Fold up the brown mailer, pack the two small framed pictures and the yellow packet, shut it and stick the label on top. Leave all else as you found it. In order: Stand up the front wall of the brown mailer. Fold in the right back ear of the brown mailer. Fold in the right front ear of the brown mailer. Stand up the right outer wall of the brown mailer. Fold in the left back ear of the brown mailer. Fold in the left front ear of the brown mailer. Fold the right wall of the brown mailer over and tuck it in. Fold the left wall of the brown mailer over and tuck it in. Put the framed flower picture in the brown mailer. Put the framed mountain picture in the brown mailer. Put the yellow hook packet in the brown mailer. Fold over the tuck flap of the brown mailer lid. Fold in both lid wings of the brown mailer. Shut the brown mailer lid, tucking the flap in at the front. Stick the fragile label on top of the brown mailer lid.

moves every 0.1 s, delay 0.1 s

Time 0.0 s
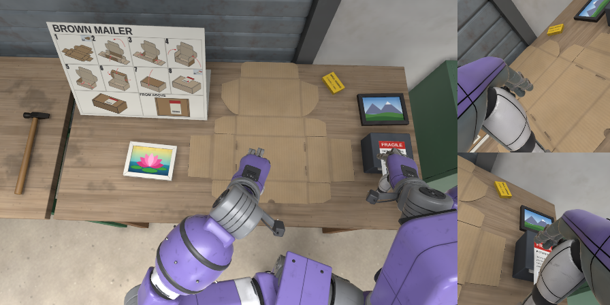C573 R595686290500600500534500594096t515488623i521606624m504606625r487607622e660648253 L517679286500600500466500406096t515512623i521394624m504394625r487393622e463667216

hold
R500498500 L500498500
R500492500e499497501 L500493499e500492498
R500485499e499492502 L500486499e500484497
R499480499e499487500 L500480499e499479498
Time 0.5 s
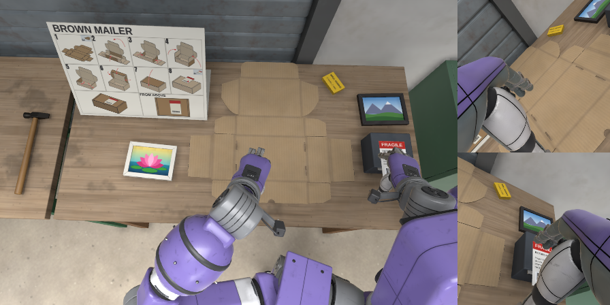C573 R595684290500600500534500594096t515488623i521606624m504606625r487607622e660647253 L517677286500600500466500406096t515512623i521394624m504394625r487393622e463665216

R500476499e498484499 L500476500e499478500
R500476500e498483498 L499476500e499478501
R500479500501500500500e499483498 L500479500501500500500e499480500
R500481500e499483498 L500480500e499481500
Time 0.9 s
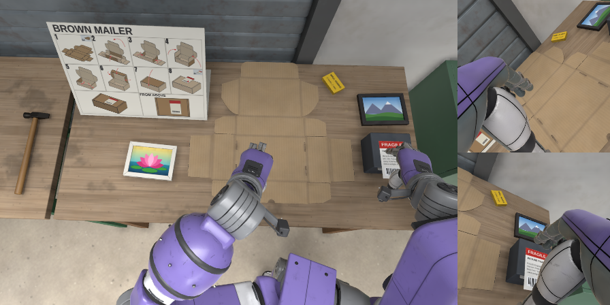C573 R595673290500600500534500594096t515488623i521606624m504606625r487607622e660641252 L517667285500600500466500406096t515512623i521394624m504394625r487393622e463656216

R500481500e499484498 L500481500e499481501
R500480501e499483498 L500480500e499480501
R500480500e499482498 L500480500e499479501
R500479500e499480498 L500478500e499478501
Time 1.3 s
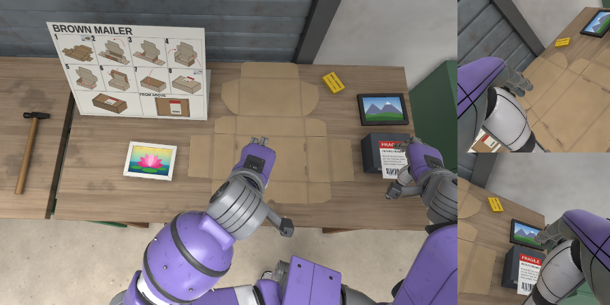C573 R595665290500600501534499594096t515488623i521606624m504606625r487607622e659633251 L517658285500600501467501406096t515512623i521394624m504394625r487393622e462647216

R500478500e499480497 L500479500e499478502
R500478500e499480497 L500479501e499479502
R500481500e499482498 L500480501e499480502
R500482501e499482498 L500481500e499480501
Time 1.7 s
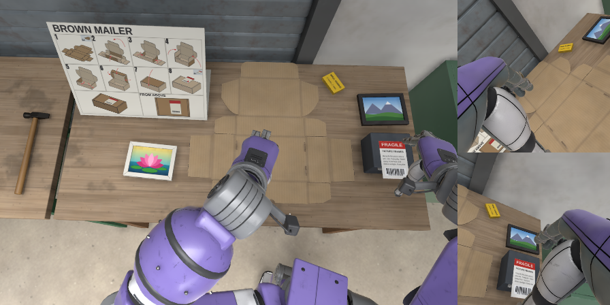C573 R595655290500600501534499594096t515488623i521606624m504606625r487607622e659624250 L517648286500600501466501406096t515512623i521394624m504394625r487393622e462638217

R501485501e500484498 L501485500e498481500
R501491501499500500500e500489500 L501491501499500500500e498485500
hold
hold
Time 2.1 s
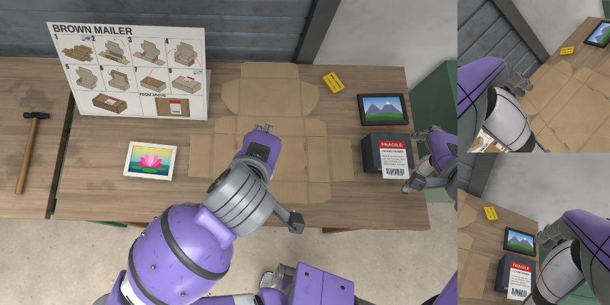C573 R595650291500600500534500594096t515488623i521606624m504606625r487607622e659618250 L517643286500600500466500406096t515512623i521394624m504394625r487393622e461630217

hold
hold
hold
R500500500 B499501502
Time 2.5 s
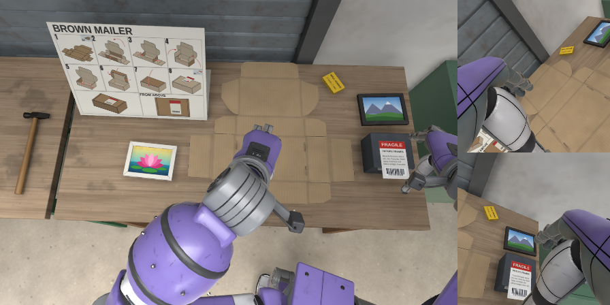C573 R595650290500600500534500594096t515488623i521606624m504606625r487607622e659618250 L517643286500600500466500406096t515512623i521394624m504394625r487393622e461629217

B491505510
B479512523
B467520536
B457525547
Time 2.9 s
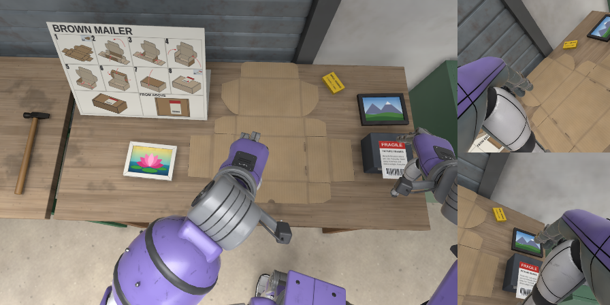C573 R586651288500600500529501596096t515488623i521606624m504606625r487607622e653618249 L509643279500600500471500404096t515512623i521394624m504394625r487393622e456629210

B451528554
B449529556
B451527553
B457524548
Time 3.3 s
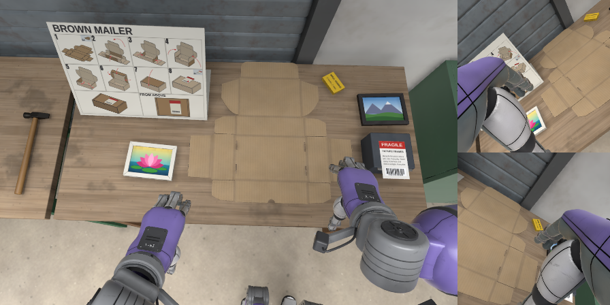C573 R550650270500600500513500599096t515488623i521606624m504606625r487607622e624618245 L475643249500600500487500401096t515512623i521394624m504394625r487393622e436629175

B465521540
B476514527
B488507513
hold
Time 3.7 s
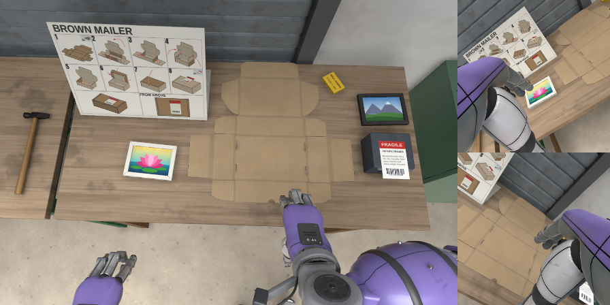C573 R529650256500600500503500600096t515488623i521606624m504606625r487607622e603618238 L456643227500600501498501400096t515512623i521394624m504394625r487393622e425629146

hold
hold
hold
hold
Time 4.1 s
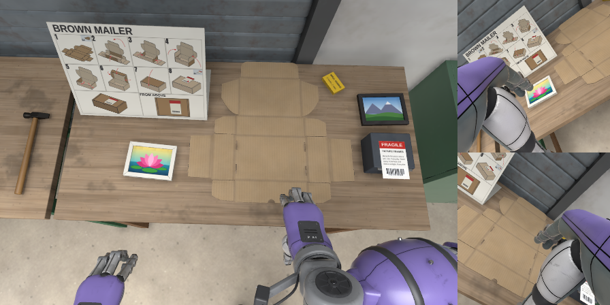C573 R530650257500600500503500600096t515488623i521606624m504606625r487607622e603618238 L457643228500600500498500400096t515512623i521394624m504394625r487393622e425629145

hold
hold
hold
hold
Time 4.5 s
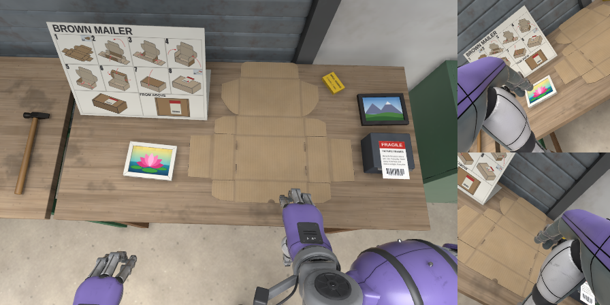C573 R530650257500600500503500600096t515488623i521606624m504606625r487607622e603618238 L457643228500600500498500400096t515512623i521394624m504394625r487393622e425629145

hold
L499499502
L497498507501500499500
L494497512503500498500e494508510
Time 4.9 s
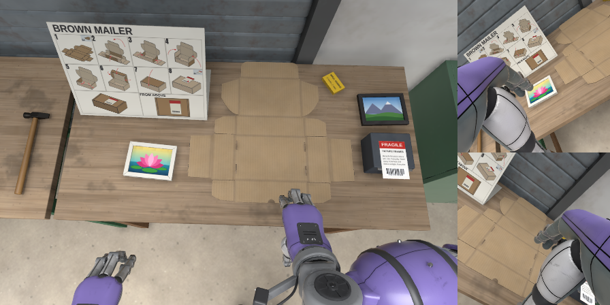C573 R530650257500600500503500600096t515488623i521606624m504606625r487607622e603618238 L457643229500600500498500400096t515512623i521394624m504394625r487393622e425629145

L490496517504500497500e491512516
L488496523505500496500e490514521
L486496530505500495500e489517526
L484497535505500495500e490518531
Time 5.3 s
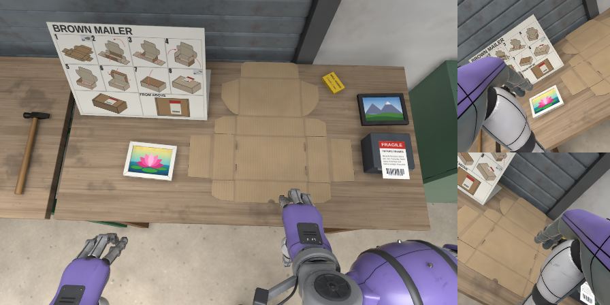C573 R530650257500600500503500600096t515488623i521606624m504606625r487607622e603618238 L452641237506600507498507400096t515512623i521394624m504394625r487393622e421634152

L482500540505500495500e491520535
L483503545505499494500e493521541
L484508550504498494500e496523544
L486514555503498494500e500525548
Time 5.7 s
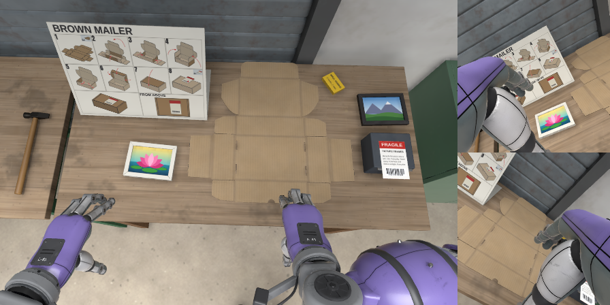C573 R530650257500600500503500600096t515488623i521606624m504606625r487607622e603618238 L445641256515598513499514401096t515512623i521394624m504394625r487393622e417642168

L490519558502498494500e504525551
L496525561500497495500e509523553
L502531561498497497500
L510535561497498499500
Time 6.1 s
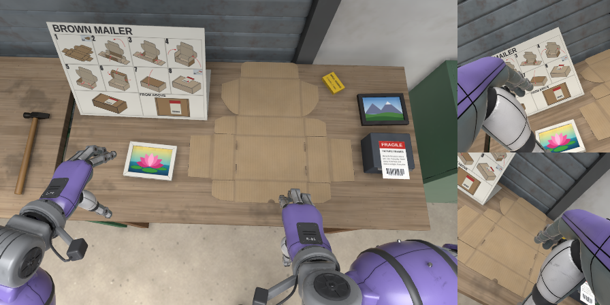C573 R530650257500600500503500600096t515488623i521606624m504606625r487607622e603618238 L442651281523596514504514401096t515512623i521394624m504394625r487393622e419653190

L517538559495499500500
L524541555494500501500
L530541549494500503500e533515546
L535541544494501505500e537515543
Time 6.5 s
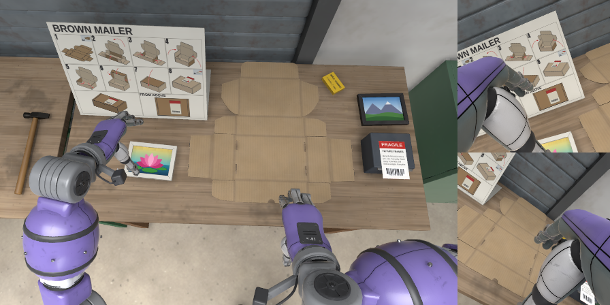C573 R530650257500600500503500600096t515488623i521606624m504606625r487607622e603618238 L450668306524597505504504400096t515512623i521394624m504394625r487393622e430661214

L538538538494501506500e538511538
L539535531494502507500e537507532
L540533525494502508500e536505528
L538529521494502508500e536503524
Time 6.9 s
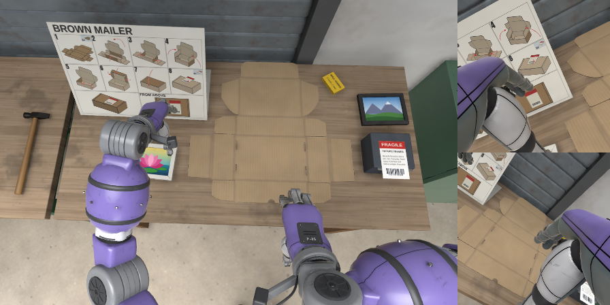C573 R530650257500600500503500600096t515488623i521606624m504606625r487607622e603618238 L466685321515599494502494400096t515512623i521394624m504394625r487393622e446666231

L534524516495503507500e533503519
L530520512497503507500e529503515
L525516508498502506500e523502512
L519511505498502505500e518501508
